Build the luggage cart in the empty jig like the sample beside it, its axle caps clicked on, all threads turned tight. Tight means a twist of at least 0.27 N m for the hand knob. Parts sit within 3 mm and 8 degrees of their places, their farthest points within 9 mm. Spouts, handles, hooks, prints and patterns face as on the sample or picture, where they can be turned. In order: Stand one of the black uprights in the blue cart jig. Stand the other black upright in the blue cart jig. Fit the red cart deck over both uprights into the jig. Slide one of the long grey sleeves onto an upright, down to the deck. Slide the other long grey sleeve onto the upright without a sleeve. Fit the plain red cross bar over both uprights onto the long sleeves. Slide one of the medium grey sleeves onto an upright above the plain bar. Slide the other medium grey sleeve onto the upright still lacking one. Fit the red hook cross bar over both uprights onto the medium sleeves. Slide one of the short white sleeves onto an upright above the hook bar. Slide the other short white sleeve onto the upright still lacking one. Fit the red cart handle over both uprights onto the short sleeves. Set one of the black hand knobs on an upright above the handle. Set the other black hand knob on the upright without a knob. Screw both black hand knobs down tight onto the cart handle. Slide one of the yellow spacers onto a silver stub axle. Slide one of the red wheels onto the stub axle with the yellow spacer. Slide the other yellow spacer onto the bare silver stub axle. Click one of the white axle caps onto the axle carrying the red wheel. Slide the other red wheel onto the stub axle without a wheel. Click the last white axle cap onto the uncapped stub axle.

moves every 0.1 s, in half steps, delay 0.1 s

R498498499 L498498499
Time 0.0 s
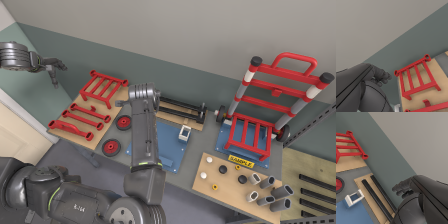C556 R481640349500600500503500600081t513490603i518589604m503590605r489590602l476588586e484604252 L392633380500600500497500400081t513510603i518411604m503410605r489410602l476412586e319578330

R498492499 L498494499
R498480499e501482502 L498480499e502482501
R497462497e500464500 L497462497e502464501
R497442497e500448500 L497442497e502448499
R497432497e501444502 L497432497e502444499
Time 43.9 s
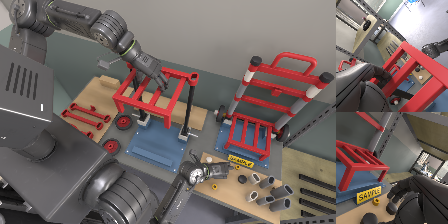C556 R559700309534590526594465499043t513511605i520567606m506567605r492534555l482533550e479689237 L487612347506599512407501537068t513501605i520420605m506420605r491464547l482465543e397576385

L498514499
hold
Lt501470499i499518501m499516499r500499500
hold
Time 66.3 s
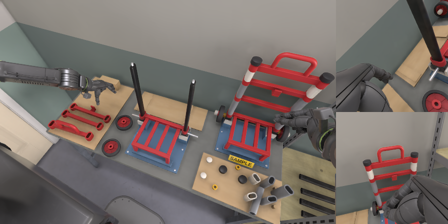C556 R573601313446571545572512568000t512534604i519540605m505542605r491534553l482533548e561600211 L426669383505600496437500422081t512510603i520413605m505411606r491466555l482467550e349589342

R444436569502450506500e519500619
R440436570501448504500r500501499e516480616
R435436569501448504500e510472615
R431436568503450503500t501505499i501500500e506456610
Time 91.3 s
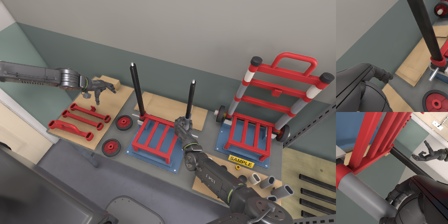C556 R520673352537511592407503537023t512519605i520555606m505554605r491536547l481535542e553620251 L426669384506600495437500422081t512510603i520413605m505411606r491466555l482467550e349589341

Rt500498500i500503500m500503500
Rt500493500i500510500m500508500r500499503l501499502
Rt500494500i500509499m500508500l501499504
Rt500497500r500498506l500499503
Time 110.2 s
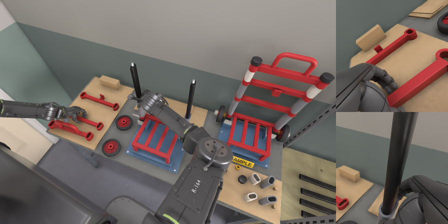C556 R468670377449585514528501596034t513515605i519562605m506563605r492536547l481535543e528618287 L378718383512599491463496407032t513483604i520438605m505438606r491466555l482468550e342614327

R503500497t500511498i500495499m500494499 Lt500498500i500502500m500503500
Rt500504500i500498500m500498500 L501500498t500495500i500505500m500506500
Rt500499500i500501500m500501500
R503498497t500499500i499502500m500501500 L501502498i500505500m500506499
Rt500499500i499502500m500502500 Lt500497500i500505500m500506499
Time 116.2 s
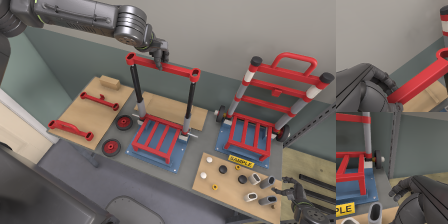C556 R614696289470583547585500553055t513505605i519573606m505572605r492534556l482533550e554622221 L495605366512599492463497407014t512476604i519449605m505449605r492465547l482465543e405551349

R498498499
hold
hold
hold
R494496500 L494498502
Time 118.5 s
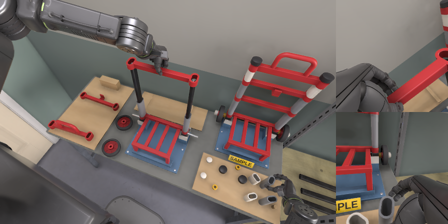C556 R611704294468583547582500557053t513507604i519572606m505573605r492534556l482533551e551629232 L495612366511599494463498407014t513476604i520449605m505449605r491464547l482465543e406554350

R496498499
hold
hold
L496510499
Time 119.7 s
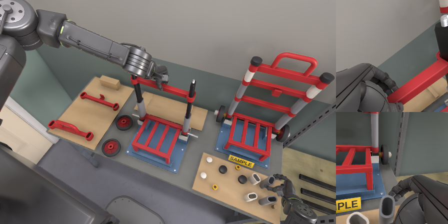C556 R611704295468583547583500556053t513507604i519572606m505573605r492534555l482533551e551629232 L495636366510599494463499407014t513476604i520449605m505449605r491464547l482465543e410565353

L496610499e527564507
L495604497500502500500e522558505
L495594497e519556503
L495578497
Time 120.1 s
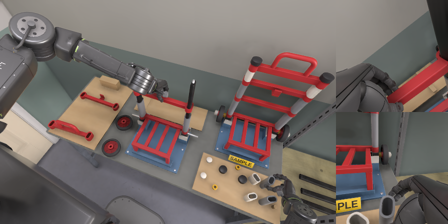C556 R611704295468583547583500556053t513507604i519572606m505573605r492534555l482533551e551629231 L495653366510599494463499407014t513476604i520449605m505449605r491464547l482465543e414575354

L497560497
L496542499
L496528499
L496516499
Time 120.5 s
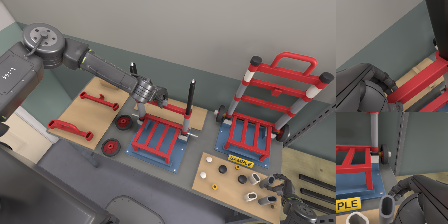C556 R611704295468583547583500556053t513507604i519572606m505573605r492534555l482533551e551629231 L495661366510599494462498407014t513476604i520449605m505449605r491464547l482465543e415580354

hold
hold
hold
Rt500506500i500496500m500495500 L498498499t500492498i500503499m500505498
R496498499 L498496499t500501500i500501500m500501500
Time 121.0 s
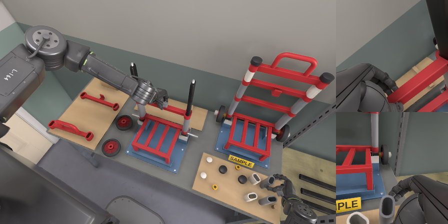C556 R611704294468583547583500556053t513507604i519572606m505573605r492534555l482533551e551629231 L495663366510599494462499407014t513476604i520449605m505449605r491464547l482465543e415581354

Rt500506500i500496500m500495500 Li500499500m500499500
R496500501t500504500i500496500m500495500 Lt500501500i500498500m500498500
R496498499t500504500i500495500m500495500 Lt500501500i500498500m500498500
Ri500495500m500495500 Lt500502500i500497500m500497500
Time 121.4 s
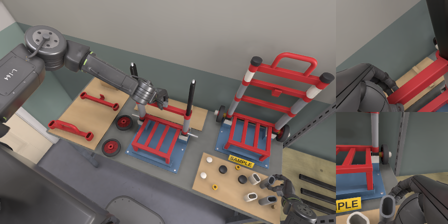C556 R611704295468583547583500556042t513513604i519568606m505567605r492534555l482533551e551629232 L495662366510599494463499407018t513478604i520447605m506447605r491464547l482465543e415581354

Rt499504500i500495500m500495500 Lt500506500i500492500m500493500r500500502l500500502
Rt500499500i501500500m500495500 Lt500505500i500493500m500493500r500501503l500501503
Rt500501500i500498500m500499500 Lt500503500r500502506l501502505
Rt501507499i500496499m500498499l500500499
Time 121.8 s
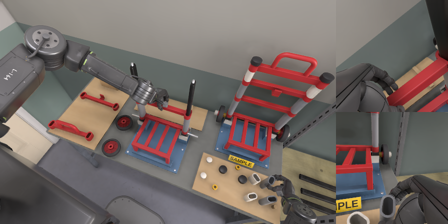C556 R611704295468583547583500556037t513513604i520564606m505561606r492534555l482533551e551629232 L495662366510599494463499407030t513482604i520439606m506440605r491465549l481466545e415581354

R498490499t501513498i499493499m500496498r500500497l501500498 L496492501r500500503l500500503
R498478499 L496478501502500501500r500500502l500500501
R496458501m500495499l501500498 L492462500503500503500l500500501
R495438503t500512498i500493499r500500498l501500498 L489450497501500504500r500500502e498464499
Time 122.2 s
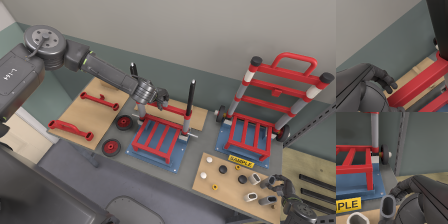C556 R611703295468583546583500556035t513515604i520563606m505561605r492534553l483533549e552627229 L495661366510599495462499407031t513483604i520439606m506439605r491466554l482467549e415579354

R487422512498498501500t501513498m500494499r500500498l500500498 L477444483499502504500l501500501e484458500
R475408529497496503500t501514498i499492499m500494498r500500498l500500498 L460448467495508505500e468456502
R459398548495494503500t502516497i499491498m500493497r500500498l500500498 L438460444491514506500e450460505
R446390564493494506500r500500498 L418472424489520507500e435460505
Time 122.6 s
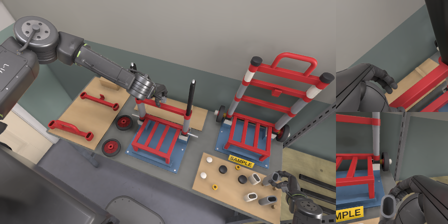C556 R609691298467583545582501557034t512515604i520563606m505561605r492534551l483533546e557616221 L491653363507600494461497408031t513483604i520439606m506439605r491466555l482467550e410572354

R439388574492492508500m500493498r500500498l500500498 L404486420486520510500
R436388579492492508500 L397498430485518512500
R434388579492492508500 L392508458485510512500
R432388578492492508500m500492498r499501499l500501499 L390516492483502515500
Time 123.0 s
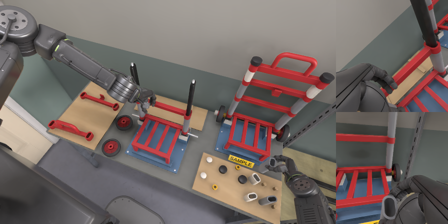C556 R601676308463584541580506560032t513516604i520561605m505560605r492533549l482533544e561606220 L479650353502599488453491412031t513483604i520439606m506439605r491466555l482467550e401569355

R429386575493494506500 L387524528483494515500e403522501
R425386569495494505500 L387532559484488517500e400530497
R422384564497494503500 L393540582487484514500e403548494
R418384559499494502500t501515497m500493498r500501499l500501499 L399548595489486511500e417548491
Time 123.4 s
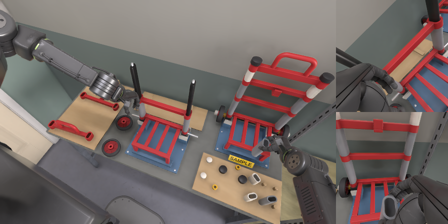C556 R589656321458584535577512563032t513516604i520561605m505560605r491534548l482534543e563597223 L459654356494597478456478413031t513483604i520439606m506439605r491466555l482467550e382573355

R417382555499494502500 L410554604e429556490
R416382551501494502500 L421562608e444556490
R415382545502494501500 L432570609499502498500
R414382541502494501500 L443576606504506493500
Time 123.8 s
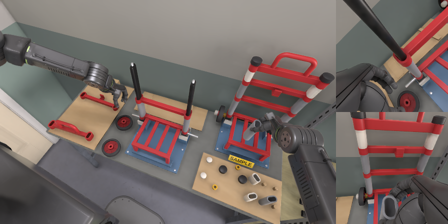C556 R578640329457584533575513565032t513516604i520561605m505560605r491535547l482535543e564594225 L447662370492596474461472412031t513483604i520439606m506439605r491466555l482467550e373579353

R411382540504494501500e504472532 L455570597506510490500
R411384538504494499500 L466562583508512490500
R408384537506494498500 L476550564506510492500
R406386537506494498500 L484536548507508494500
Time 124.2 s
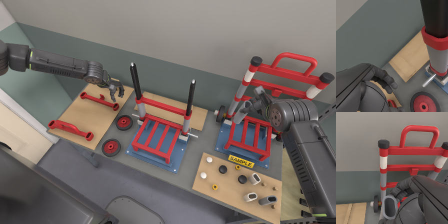C556 R562619337456583534573511568032t513516604i520561605m505560605r491535547l482535543e565589231 L438674388494597475455475414031t513483604i520439606m506439605r491466555l482467550e370588353

R402390538506494498500 L491522529
R399394541506492498500 L495510514503502497500
R393402543505492497500
R390412547507490496500e486466582
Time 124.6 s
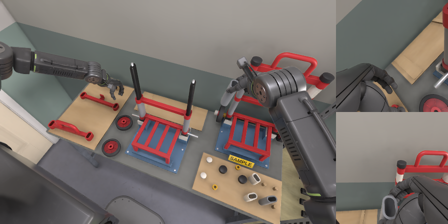C556 R549604343456583535571509570032t513516604i520561605m505560605r491535547l482535543e564586238 L436678393496597477453478415031t513483604i520439606m506439605r491466555l482467550e371590353

R390428547507490494500e484466579
R396444544509488494500
R413466537507490494500
R433486528507492496500 L499498498
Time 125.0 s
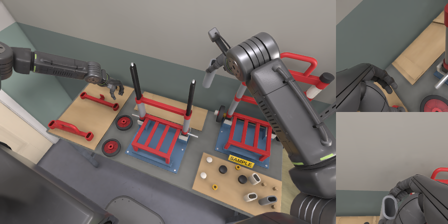C556 R530591351456583535567504575032t513516604i520561605m505560605r491535547l482535543e561579253 L436679393496597478452479415031t513483604i520439606m506439605r491466555l482467550e371590353

R455504518
R475518509
R490520501t501511499i499495500m500495499r500501500
hold
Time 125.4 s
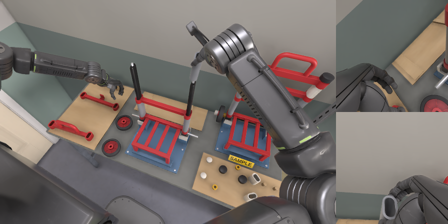C556 R522591355456583536565501576032t513516604i520561605m505560605r492535547l482535543e560580257 L436679393496597478453479415031t513483604i520439606m506439605r491466555l482467550e371590353

R499508496t501511498
hold
hold
hold
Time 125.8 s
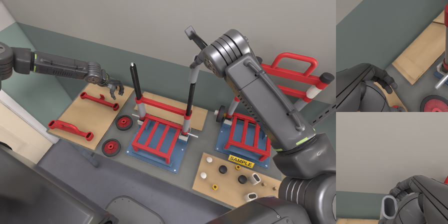C556 R522593355456582536565501576032t513516605i520562606m505561605r492536547l482535543e560581257 L436679393496597478453479415031t513483604i520439606m506439605r491466555l482467550e371590353

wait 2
R503498495 L501498496
R503500495 L503498495
R503500495
hold
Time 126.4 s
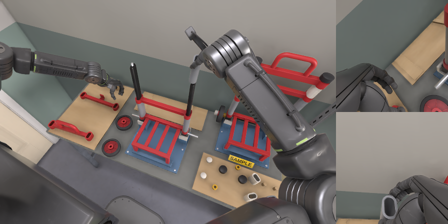C556 R522593354456582536565501576032t513516604i520562606m505561605r492536547l482535543e560581256 L437679393496597478453479415031t513483604i520439606m506439605r491466555l482467550e371590353

hold
hold
R498498499497514495500e493480514
R496498501494526491500e488462524
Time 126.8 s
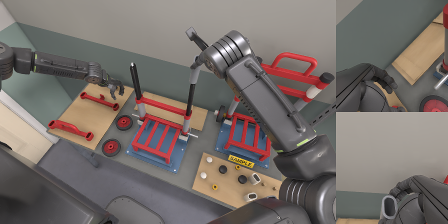C556 R523593354456582536565501576032t513516604i520562606m505561605r492536547l482535543e560581256 L437678393496597478452479415031t513483604i520439606m506439605r491466555l482467550e371590353

R494502502494526491500
R496506499e491466513
R498512499497508497500e497480503
R501514496e499488498
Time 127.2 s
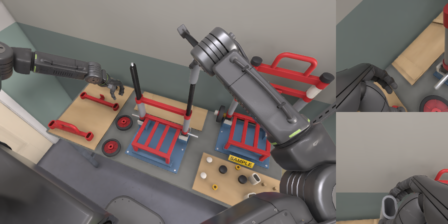C556 R522594355464585538574500568032t513516604i520562606m505561605r492536547l482535543e559576259 L437679393496597478452479415031t513483604i520439606m506439605r491466555l482467550e371590353

R501518496e500498500 L501498496
R499522496500500500500e501502498
R499528498e502512499
R499534498e502516499
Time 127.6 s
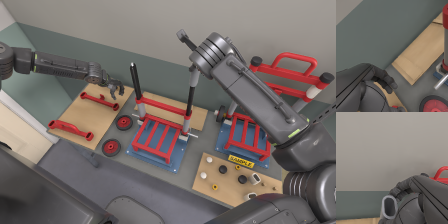C556 R522598355465586538574500567032t513516604i520562606m505561605r492536547l482535543e559575258 L437679393496597478453479415031t513483604i520439606m506439605r491466555l482467550e371590353

R499552498e504528499
R499572496e504536499
R499596496e504546499
R499610496
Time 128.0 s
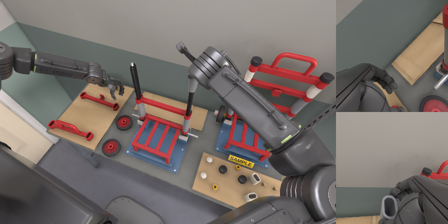C556 R522606355465586538574500567032t513516604i520562606m505561605r492536547l482535543e560578258 L437678393496597478453479415031t513483604i520439606m506439605r491466555l482467550e371590353

R499620498
R499622498
R499618496
R499610496
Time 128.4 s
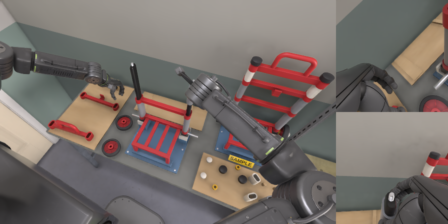C556 R522625355465586538574501567032t513516604i520562606m505561605r492536547l482535543e560587257 L437679393496597478453479415031t513483604i520439606m506439605r491466555l482467550e371589353

R499594496
R499574496
R499552496
R499534496
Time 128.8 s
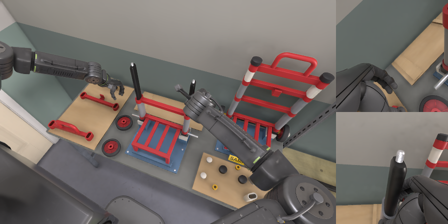C556 R522640355465586538574501567032t513516604i520562606m505561605r492536547l482535543e559595257 L437679393496597478453479415031t513483604i520439606m506439605r491466555l482467550e371589353

R499520496
R499508498
hold
Rt502512498i499494499m500493498
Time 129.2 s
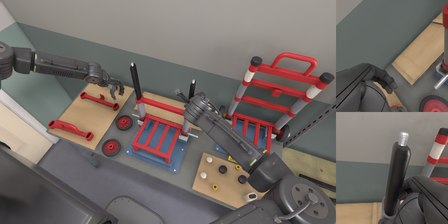C556 R522643355465586538574500567032t513516604i520562606m505561605r492536547l482535543e559598257 L437678393496597478453479415031t513483604i520439606m506439605r491466555l482467550e371589353

Rt502514497i499493498
Rt501515497i499492498m499492498
Rt500508499i499496499m500496499
R501500496t499500500i500500501m500501500
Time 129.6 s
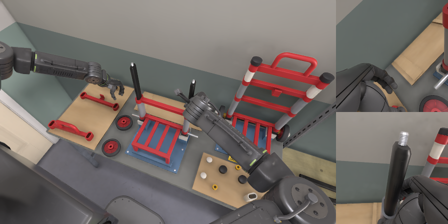C556 R522643355465586538574500567032t514516604i520561605m505560605r492536547l482535543e559598257 L437679393496597478453479415031t513483604i520439606m506439605r491466555l482467550e371589353

Rt500499500i500501500
R501498496t500499500i500502500m500502500
R501498496t500498500i500502500m500502500
Rt500497500i500503500m500503500
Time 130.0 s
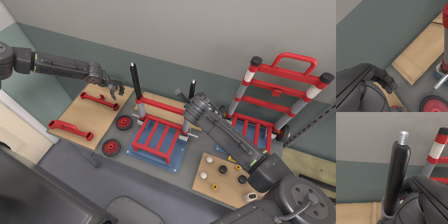C556 R523643355465586538574500567037t514514605i521564606m505563605r492536547l482535543e559598257 L437679393496597478453479415031t513483604i520439606m506439605r491466555l482467550e371589353

Rt499492500i500508500m500509500r500500502l500500502
Ri499508500m500509500r500499503l500499502
Rt499495500r500498506l501498505
Rl500499503
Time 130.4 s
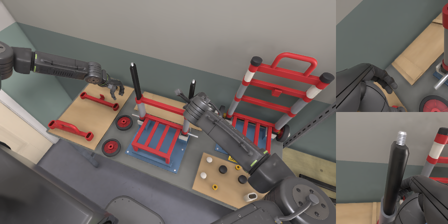C556 R523643354465586538574501567052t513507605i520572606m505572605r492535550l482534545e559598256 L437678393496597478453479415031t513483604i520439606m506439605r491466555l482467550e371589353

R504496493502500499500r500500503
R510492485503500497500r500500502l500500501
R522486474505498497500r500500502
R530482463507498494500l500500501
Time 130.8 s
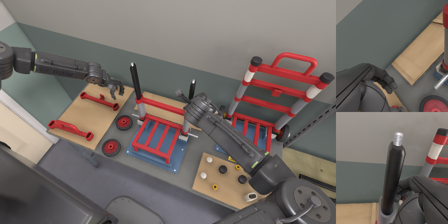C556 R524643353466585539574499567054t513506605i520573606m505572605r492534554l482533548e560598254 L437679393496597478452479415031t513483604i520439606m506439605r491466555l482467550e371589353

R537486459507498494500l500500501e517488448
R543498460r500500501l500500501e515490448
R555516459499500498500l501500502e513494447
R573536456496502499500e510496446
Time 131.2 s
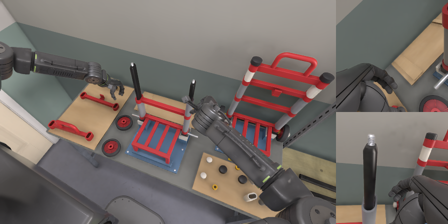C556 R531642347468585541573495568054t513506605i520573606m505572605r492534555l482533549e562596246 L437678393496597478453479415031t513483604i520439606m506439605r491466555l482467550e371590353

R589554452493502498500e509500440
R602568448493504498500e506500445
R609574444493504498500e504506443
R613574443496504499500e502506446
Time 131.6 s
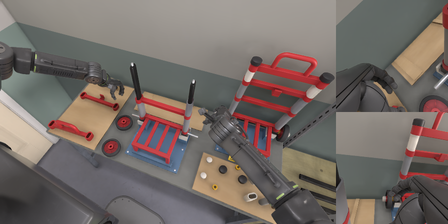C556 R546652339469587538574497567054t513506605i520573606m505572605r492534556l482533550e564596236 L437678393496597478453479415031t513483604i520439606m506439605r491466555l482467550e371590353

R615572441498506499500e500508452
R614568439501508498500e498510455
R615564435503510497500e497510457
R615562433507512496500e496512462
